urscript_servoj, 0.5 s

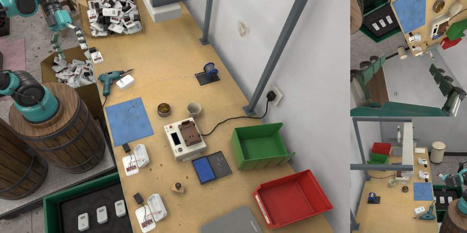R joints -22 -27 98 -45 105 -34, 481 -118 354, 2 -73 -69, 77 -43 48, 116. Camera 551 -955 1028, 22 48 -85, 90 -43 -1
servoj([-0.3857, -0.4775, 1.7117, -0.7828, 1.8300, -0.6015])
rq_move(0)

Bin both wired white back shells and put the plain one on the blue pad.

servoj([-0.3410, -0.3276, 1.8611, -0.6897, 1.8469, -0.2524])
